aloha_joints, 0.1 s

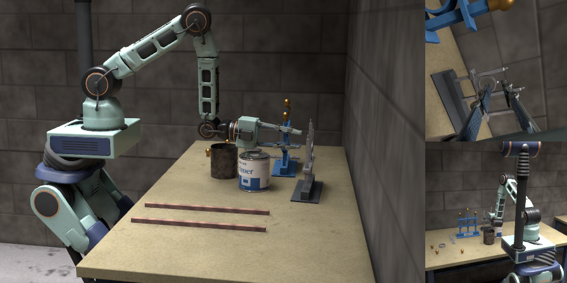R joints -4 52 10 128 16 -87 81, 641 55 159, 99 -9 -8, 8 1 100, 30. Torso joints 292. Base. Camera 675 -1596 533, -17 96 -23, 98 18 0
[-0.067, 0.905, 0.176, 2.229, 0.278, -1.512, 1.419, 0.22, 0.292, 0.000, 0.000, 0.000]

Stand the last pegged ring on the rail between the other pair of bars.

[-0.071, 0.902, 0.182, 2.261, 0.288, -1.545, 1.422, 0.22, 0.292, 0.000, 0.000, 0.000]
